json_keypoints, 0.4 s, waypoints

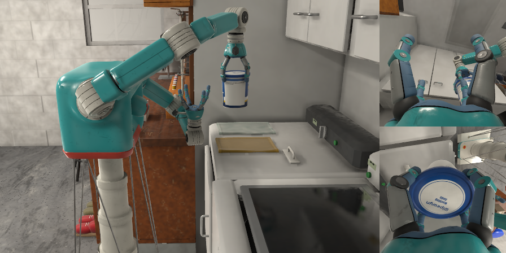R 499 -25 1272, 0 0 -100, -62 79 0, 100, tips 0 -58 124, 53 0 123, 0 55 123, -57 0 123. L 349 131 1193, 1 -1 100, -85 -52 0, 126, tips 0 70 123, 70 0 123, 0 -70 123, -70 0 123. Camera 339 -1368 1518, -1 95 -31, 100 0 -1
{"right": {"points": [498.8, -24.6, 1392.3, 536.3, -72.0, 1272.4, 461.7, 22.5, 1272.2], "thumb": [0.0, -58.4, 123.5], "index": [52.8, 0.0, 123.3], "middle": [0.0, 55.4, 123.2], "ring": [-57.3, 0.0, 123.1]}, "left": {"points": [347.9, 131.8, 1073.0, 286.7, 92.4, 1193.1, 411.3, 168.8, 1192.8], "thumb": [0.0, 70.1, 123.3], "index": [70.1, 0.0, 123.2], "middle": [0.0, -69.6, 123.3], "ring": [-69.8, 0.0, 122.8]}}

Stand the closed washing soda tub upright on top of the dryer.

{"right": {"points": [528.0, -36.1, 1312.3, 561.9, -76.1, 1192.1, 496.1, 6.7, 1192.5], "thumb": [0.5, -45.7, 124.7], "index": [29.9, -4.0, 121.3], "middle": [5.0, 32.3, 122.2], "ring": [-38.3, -5.0, 123.1]}, "left": {"points": [333.9, 199.9, 1073.0, 279.2, 151.2, 1192.9, 390.4, 245.8, 1193.1], "thumb": [0.0, 69.2, 123.4], "index": [70.0, 0.0, 123.3], "middle": [0.0, -69.6, 123.4], "ring": [-68.9, 0.0, 122.8]}}
